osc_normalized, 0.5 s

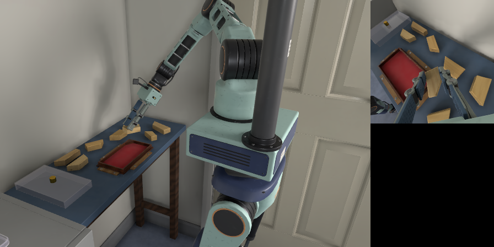R 556 -151 90, 30 56 -77, 88 -48 0, 36. Base. Camera -212 723 625, 44 -79 -42, -87 -50 2

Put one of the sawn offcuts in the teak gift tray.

[-0.164, 0.277, -0.075, -0.002, 0.003, 0.715, 0.63, 0.000, 0.000, 0.000]
